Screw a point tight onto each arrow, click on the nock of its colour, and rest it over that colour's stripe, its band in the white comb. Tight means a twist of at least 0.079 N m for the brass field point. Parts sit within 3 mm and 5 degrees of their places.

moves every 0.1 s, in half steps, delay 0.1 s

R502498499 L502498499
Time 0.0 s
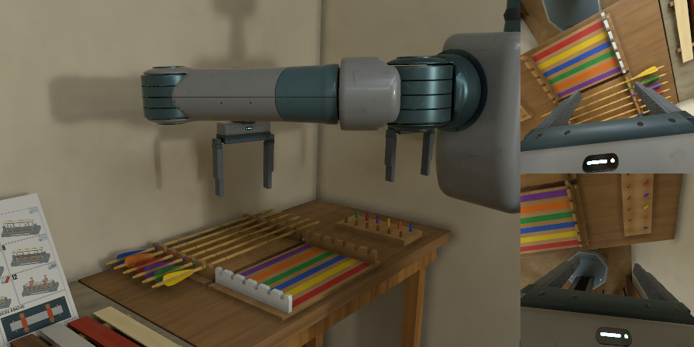C513 R601585615500600500584500554128e677552633 L489585577500600500416500445128e460518496

R501504497 L502504499
R502518499e498520501 L501518497e502520504
R501534497e498536501 L501534497e502538504
R502544499e498548501 L501542497e502548504
R502538499e498542501 L502536499e502544504
L502522499
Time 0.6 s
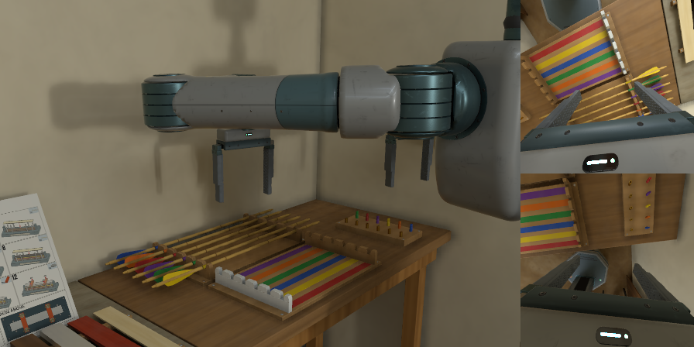C513 R601589615500600500584500554128e677556633 L489590576500600500416500445128e460522496

hold
hold
hold
B497504501
B490513505
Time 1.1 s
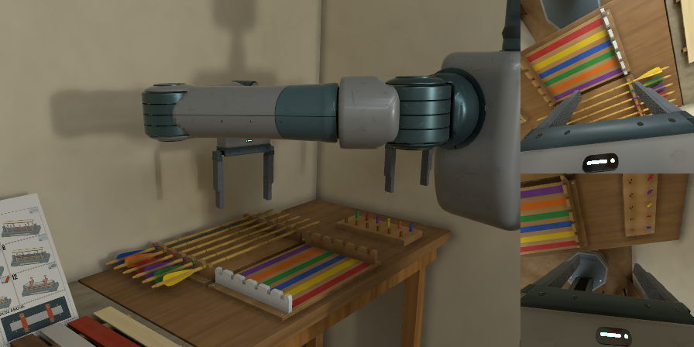C513 R601592615500600500584500554128e677559633 L490593576500600500416500445128e460525496

B480525510
B473533513
B473534513
B480526510
B490512505
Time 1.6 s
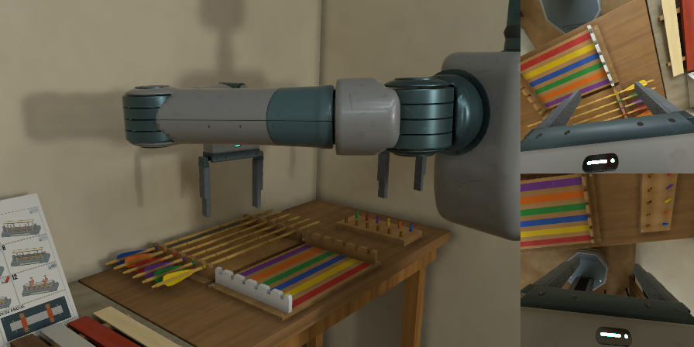C513 R592592598500600500582500557128e667559620 L482593556500600500418500443128e455525476

hold
hold
hold
hold
hold
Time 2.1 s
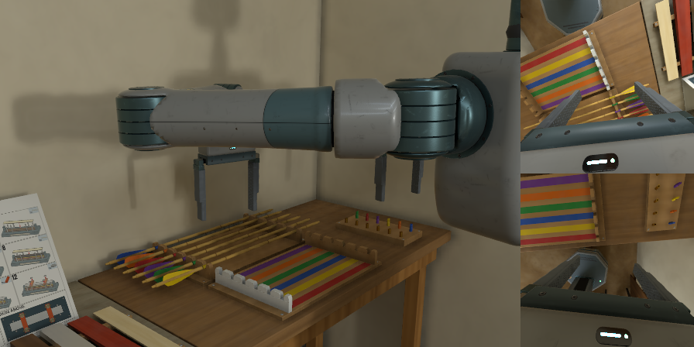C513 R591593597500600499582500558128e665559617 L481593555500600499418499442128e455525472

hold
hold
hold
hold
hold
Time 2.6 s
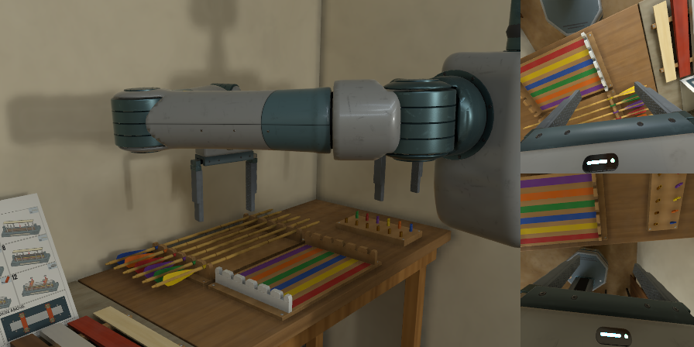C513 R590592595500600500581500558128e664559617 L480593552500600500419500442128e454525471

hold
hold
R498498492495504503460e507498501 L503500496502494495460
R496500488487510504460e514492502 L508502498503488487460
R491502478470522508460e533482504 L514504497505474475460
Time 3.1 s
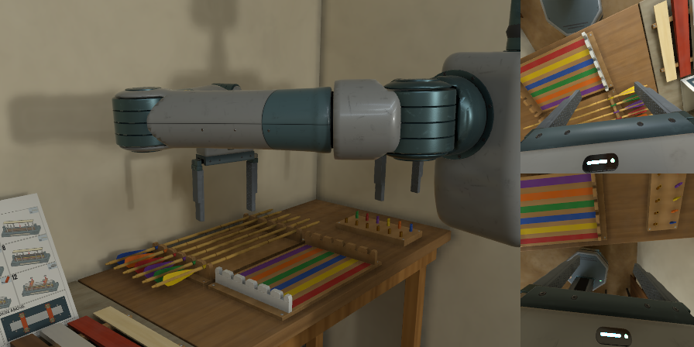C513 R590592595500600500582500558117e665559617 L480593552501600500419501442114e454525471

R484500468457532512460e547488499 L521506496508462462460
R478494455438546515460 L528506497511446445460
R474486448422556514476 L531504500513432431477
R473476446411564510500 L533502508511422423500
R473468451404566505500 L528498515509416420500
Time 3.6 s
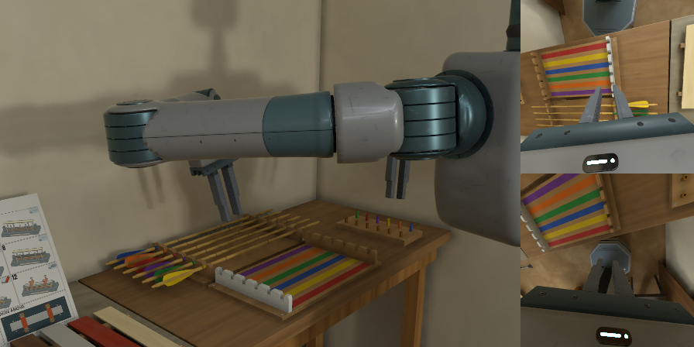C513 R587592588488594469592522533024e674559616 L484594552528596509442524422026e453531461

R472458458402564500500 L523494524506414417500
R473452464398562497500 L517492530501414417500
R471448472396558493500 L510492538498414416500
R471446481394556490500 L503494543495414418500e512548443
R470444493392550489500 L496498551492416417500
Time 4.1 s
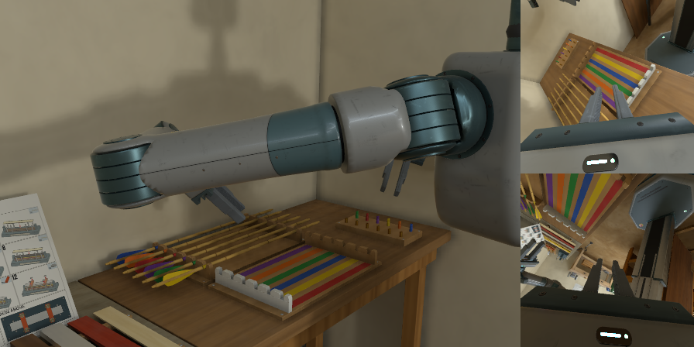C513 R581584580463556426593524471024e685569608 L489594557562568540516539409026e454543445

R470444502391546487500 L489500555488416417500
R470444512388542486500 L485502559485418416500
R470446521386538487500 L479504562484418414500
R471450532385534488500e522570436 L474508564482420413500
R474454542383528489500 L470514566479420412500
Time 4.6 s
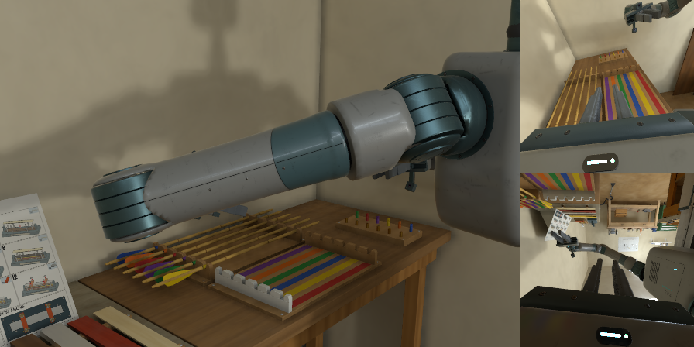C513 R574573581439498421577479440024e693583597 L487594569558536573577502437026e457552436

R477460552384524491500 L466518566479422412500
R478466560382520492500 L463522565477422413500
R482472567381516494500 L460526560474422412500
R485478572380512497500 L457528553473422413500
R488484580380508501500 L452532539471422414500
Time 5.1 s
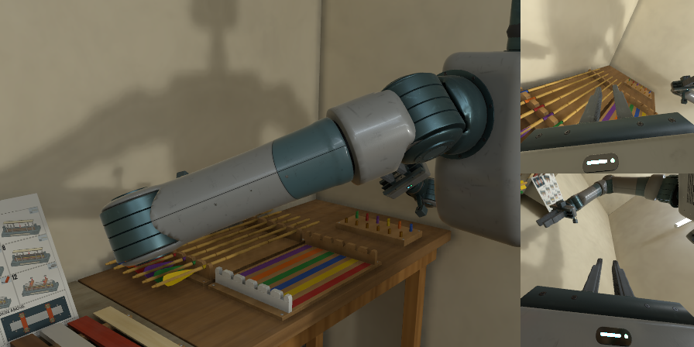C513 R569565591425450456565432467024e696597582 L479598582529522593581443489026e459560437

R492492582381504503500 L448536526468420418500e493488544
R493502586380500506500 L442538509465420421500e489478546
R496512587380496510500 L442540495460418424500e489474550
R500522585381492512500 L446540482457416427500e486464558
R502530584383488516500 L452538470452416430500e489462568
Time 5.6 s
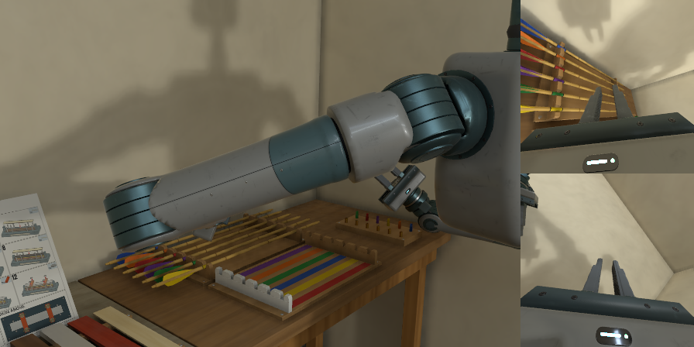C513 R567564609426434511566431528024e693611564 L468605588492538592527412539026e458558445

R502536581384484517500 L459534458447414435500
R502542577383482520500 L469528446444414436500
R504550572384478522500 L481520434442414442500
R505558564385474526500 L491514424440416447500
R507570555388472526500 L501508421442424455500
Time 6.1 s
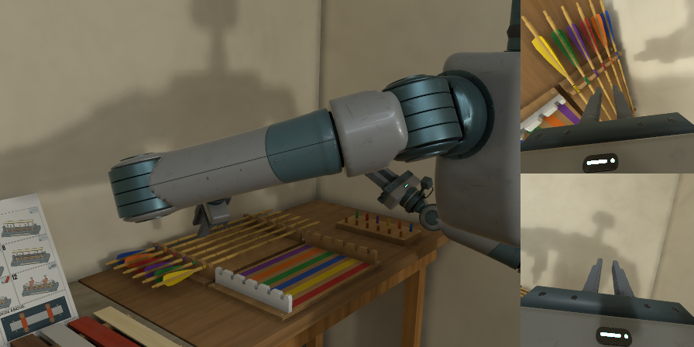C513 R567573626430452552566484574024e683622543 L460612580472576559456435562026e456550459

R510582547388470526500 L508504427448434463500
R512594537388468526500 L511502441458450474500
R513602527388468526500 L509502455470466484500
R515606517388468526500e434504484 L507500474482480491500
R520606508388468526500e465500511
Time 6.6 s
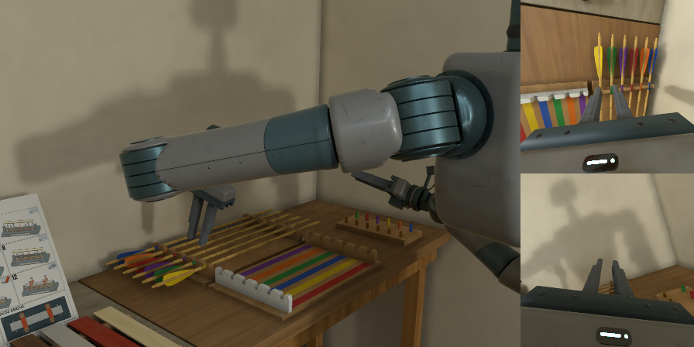C513 R568589636423485562545556570024e663629526 L460614566476596518418471550026e457546472

R524600499389468528500e493498530
R530594492389468528500e515496544
R533580486392468529500e529492550
R537568480398468528500e536490549
R537552475411472524500 L502498499
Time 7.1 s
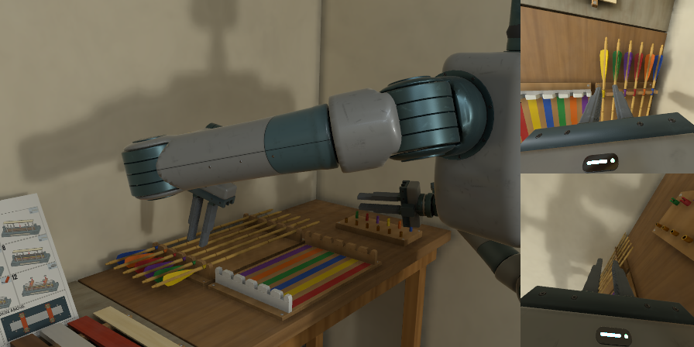C513 R573610636410510543517598513024e662628530 L461615565478597513416474547026e458546473

R532536475427478520500
R526522480449484514500
R517512485469490509500
R509504491485494505500
hold
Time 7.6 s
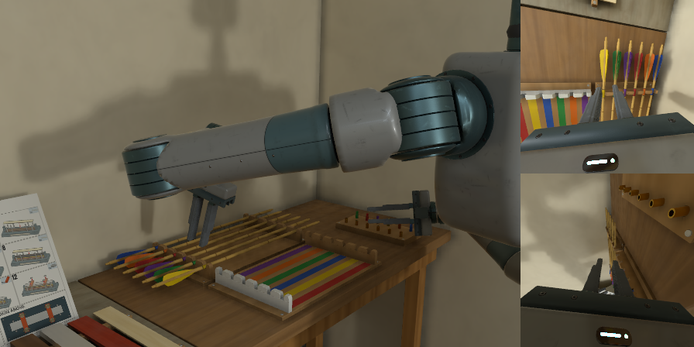C513 R579618632403513523505594467024e668627536 L461615565477597513416474547026e458546473

hold
R502498499
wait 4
L504496498
R504496498
hold
hold
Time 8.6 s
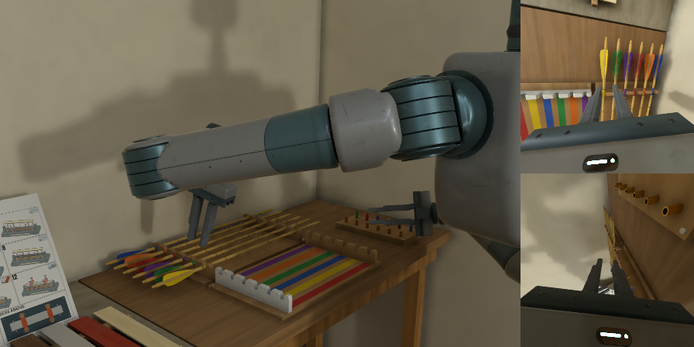C513 R579618631403512521504593464024e668627537 L461614565477597513416474547026e458546473

hold
hold
B500498495
B501493481
B501487463
B502482448
